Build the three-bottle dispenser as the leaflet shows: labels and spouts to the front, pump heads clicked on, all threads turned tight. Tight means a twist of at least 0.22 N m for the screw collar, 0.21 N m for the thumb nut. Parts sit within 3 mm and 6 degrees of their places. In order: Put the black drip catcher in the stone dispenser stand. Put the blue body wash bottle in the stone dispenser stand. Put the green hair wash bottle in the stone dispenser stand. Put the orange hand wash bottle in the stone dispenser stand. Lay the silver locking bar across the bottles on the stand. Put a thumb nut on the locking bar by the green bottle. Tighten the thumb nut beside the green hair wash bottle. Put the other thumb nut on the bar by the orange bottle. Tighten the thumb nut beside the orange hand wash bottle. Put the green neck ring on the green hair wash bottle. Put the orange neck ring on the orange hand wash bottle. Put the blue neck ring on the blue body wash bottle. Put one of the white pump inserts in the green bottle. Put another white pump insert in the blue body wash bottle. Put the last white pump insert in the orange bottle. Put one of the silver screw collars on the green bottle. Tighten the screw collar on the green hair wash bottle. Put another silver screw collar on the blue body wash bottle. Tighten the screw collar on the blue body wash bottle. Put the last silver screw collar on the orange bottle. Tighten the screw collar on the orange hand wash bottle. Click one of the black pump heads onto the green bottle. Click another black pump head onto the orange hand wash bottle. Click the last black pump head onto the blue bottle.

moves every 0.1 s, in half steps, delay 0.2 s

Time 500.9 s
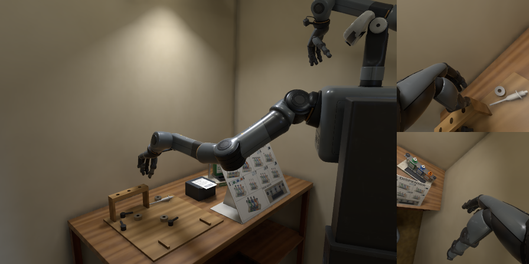C513 R640488563535592482490522597096t517487622i529606623m506607625r482607621e701466508 L445615555485599500563510423023t517473623i525433625m506433625r487460567e531569474

hold
hold
Lt500502501i500498501m500501499
Lt500510502i501489502m500508494
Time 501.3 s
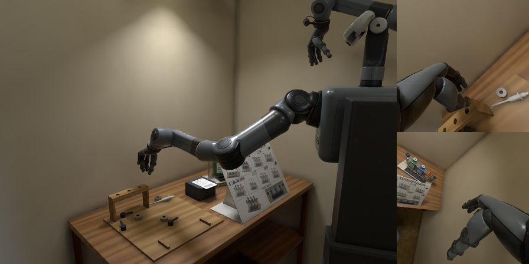C513 R640488563535592482490522597096t517487622i529606623m506607625r482607621e701466508 L445613555485599500562509422023t517473623i525433625m506433625r487460567e531568473

Lt500523502i502475502m500521477
Lt500532499i503468499m500521462
Lt500530496i502474496m500512462
Lm500502476
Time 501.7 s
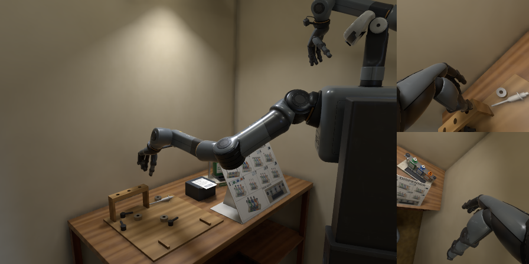C513 R640488563535592482490522597096t517487622i529606623m506607625r482607621e701466508 L445613555485599500562509422040t517489626i527414628m506450608r487460567e531568473

Lm500500489
Lm500500496
hold
hold
